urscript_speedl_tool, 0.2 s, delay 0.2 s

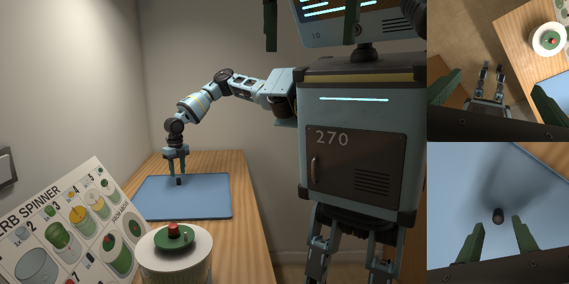R -180 429 1142, 0 100 -1, 74 1 67, 44. L 145 -37 444, -1 100 -1, -75 0 66, 110. Base. Camera 493, -1 25 97, 100 5 0

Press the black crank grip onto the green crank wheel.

speedl(in_tool([0.001, 0.002, 0.070, 0.00, 0.00, 0.00]), a=5) # right
rq_move(154) # right
speedl(in_tool([0.000, 0.000, 0.000, 0.00, 0.00, 0.00]), a=5) # left
rq_move(0) # left
set_base([0.000, 0.000, 0.00])
